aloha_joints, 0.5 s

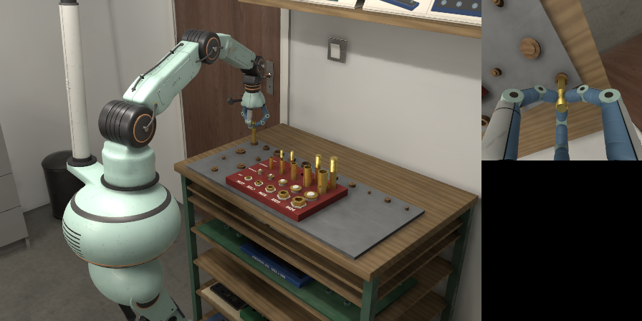R joints -17 57 57 -2 60 -13, 629 195 909, 1 0 -100, 86 51 1, 13, tips 0 -14 133, 12 7 133, -13 7 133. Torso joints 310. Base. Camera -628 -1214 1681, 58 69 -44, 76 -65 -3
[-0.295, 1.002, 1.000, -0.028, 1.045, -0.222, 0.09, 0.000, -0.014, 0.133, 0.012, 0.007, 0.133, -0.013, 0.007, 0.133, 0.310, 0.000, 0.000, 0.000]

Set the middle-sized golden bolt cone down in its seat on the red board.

[-0.296, 0.984, 1.000, -0.028, 1.063, -0.222, 0.00, 0.000, -0.005, 0.126, -0.002, -0.002, 0.122, 0.002, -0.001, 0.122, 0.310, 0.000, 0.000, 0.000]
